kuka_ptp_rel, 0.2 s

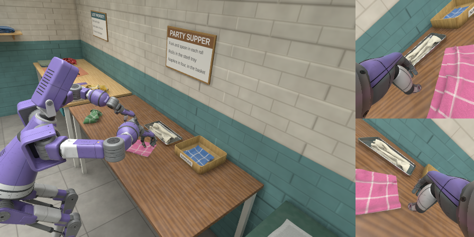R joints 129 43 -101 100 57 -61 64, 627 -140 107, 7 0 -100, 99 7 7, 30, tips 15 24 124, 21 70 126, 4 69 125, -13 70 122. L joints 131 45 -104 98 60 -55 58, 634 157 108, 8 0 -100, -99 13 -7, 30, tips 15 -24 124, 21 -70 126, 4 -70 125, -13 -70 122. Torso joints 341. Base. Camera 73 -1199 937, 52 71 -46, 83 -56 7

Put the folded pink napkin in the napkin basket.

R: PTP_REL {A1 0.03, A2 -0.15, A3 0.00, A4 0.00, A5 -0.03, A6 -0.13, A7 0.10}
R: GRIP(30.4)
L: PTP_REL {A1 -0.02, A2 0.16, A3 0.00, A4 0.02, A5 0.04, A6 0.11, A7 -0.10}
L: GRIP(31.1)
SET_base({forward 1.5, left 30.0, turn_left -3.04})
